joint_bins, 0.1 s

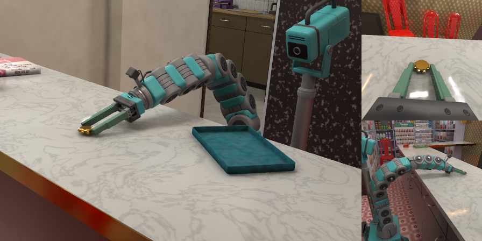R joints -17 -2 13 23 -69 12 -134, 671 -55 865, 92 -13 -36, -14 -99 0, 42. Torso joints 108. Camera 1359 836 1247, -72 -63 -30, -67 74 7

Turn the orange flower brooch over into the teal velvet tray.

123 128 129 126 130 130 123 124 128
